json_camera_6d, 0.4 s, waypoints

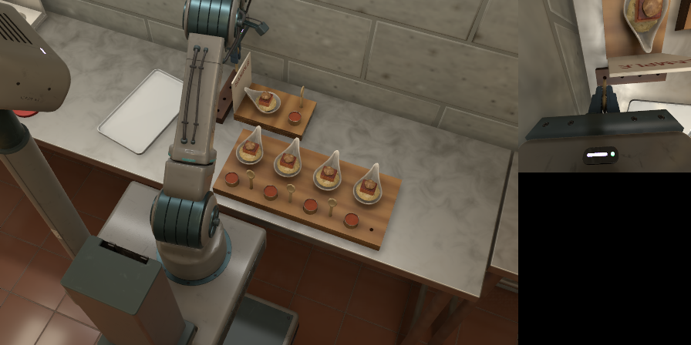R -65 -321 1589, 2 52 85, -38 79 -48, 7. Base. Camera 1279, -1 -53 -85
{"arm": {"position": [-0.065, -0.321, 1.589], "rotation": [0.924, 0.316, -0.215, -0.381, 0.792, -0.477], "gripper": 0.007}, "base": [0.000, 0.000, 0.000]}

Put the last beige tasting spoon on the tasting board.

{"arm": {"position": [-0.059, -0.383, 1.472], "rotation": [0.901, 0.358, -0.245, -0.433, 0.772, -0.465], "gripper": 0.005}, "base": [0.000, 0.000, 0.000]}
